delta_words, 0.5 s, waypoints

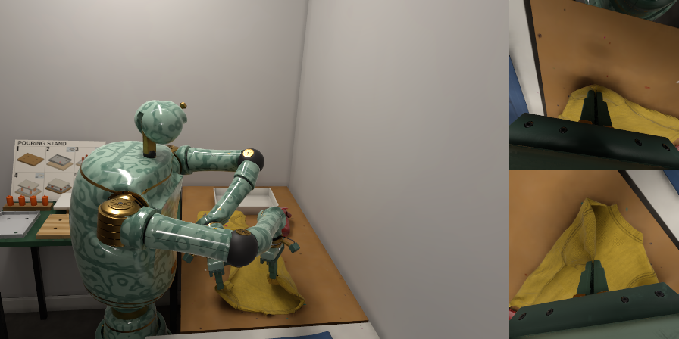R 117 794 1163, 11 99 2, -38 6 -92, 3. L -58 809 1111, 19 98 3, -14 0 99, 2. Base. Camera 878, 2 34 94, 100 -7 0

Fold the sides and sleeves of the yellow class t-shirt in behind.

R left 15 down 19 near 2 tipright 2 open 2 L tipaway 0 close 2 B500500500
